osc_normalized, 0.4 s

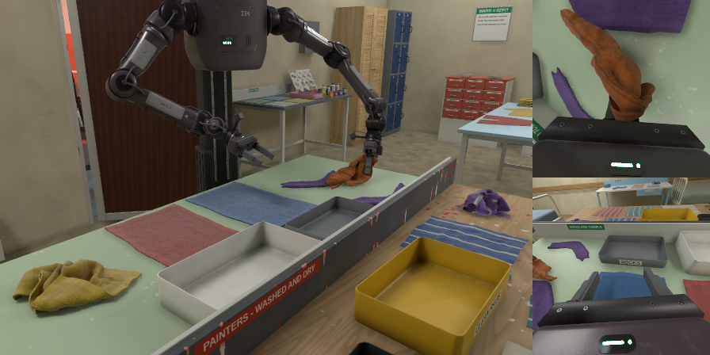R 386 -22 186, 75 51 -42, 56 -83 0, 80. L 345 497 48, 25 -35 -90, -52 73 -44, 8. Base. Camera 1564 -671 562, -83 46 -31, 49 87 0

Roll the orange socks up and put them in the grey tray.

[0.000, 0.000, 0.000, 0.000, 0.000, 0.000, -0.45, -0.033, 0.065, -0.028, 0.010, 0.009, 0.009, 0.90, 0.000, 0.000, 0.000]
